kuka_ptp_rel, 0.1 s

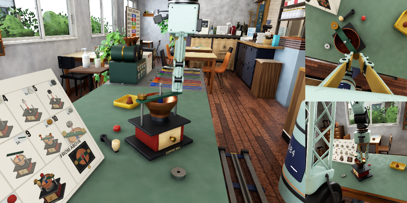R joints 1 19 133 0 28 -8, 544 -13 202, 0 0 -100, 12 -99 0, 25. Torso joints 145. Camera 503 673 380, 17 -93 -34, -98 -19 2

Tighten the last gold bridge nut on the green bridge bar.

PTP_REL {A1 -0.02, A2 0.01, A3 -0.01, A4 -0.02, A5 0.02, A6 8.99}
GRIP(0.1)
